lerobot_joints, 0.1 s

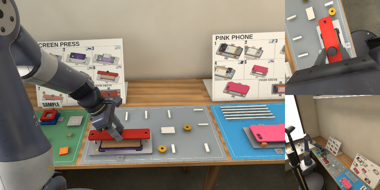R joints 22 17 119 -36 46 106, 306 -199 69, -9 -42 -90, -98 20 1, 43. Torso joints 422. Base. Camera -196 -207 596, 79 -13 -60, -20 -98 -4
{"j1.pos": 21.7, "j2.pos": 16.6, "j3.pos": 119.4, "j4.pos": -36.2, "j5.pos": 45.9, "j6.pos": 105.8, "grip.pos": 40, "t1.pos": 422.3, "forward.pos": 0.0, "left.pos": 0.0, "turn_left.pos": 0.0}

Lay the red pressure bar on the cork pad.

{"j1.pos": 21.8, "j2.pos": 16.7, "j3.pos": 119.4, "j4.pos": -36.3, "j5.pos": 45.8, "j6.pos": 105.8, "grip.pos": 30, "t1.pos": 422.5, "forward.pos": 0.0, "left.pos": 0.0, "turn_left.pos": 0.0}
